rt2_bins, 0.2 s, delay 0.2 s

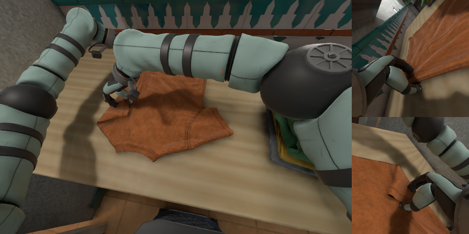R 521 256 808, 0 4 -100, -4 100 4, 39, tips 13 13 104, 17 65 105, 3 66 105. L 747 269 809, 13 -14 -98, -37 91 -18, 40, tips 13 -13 104, 18 -65 105, 4 -66 106. Base. Head 10 33. Camera 290 17 1125, 53 14 -83, 16 -99 -7

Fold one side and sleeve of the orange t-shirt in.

0 128 129 128 128 128 128 169 128 130 128 128 128 128 128 126 128 128 127 128 128 128 128 169 128 127 128 128 130 128 128 130 128 128 128 128 128 128
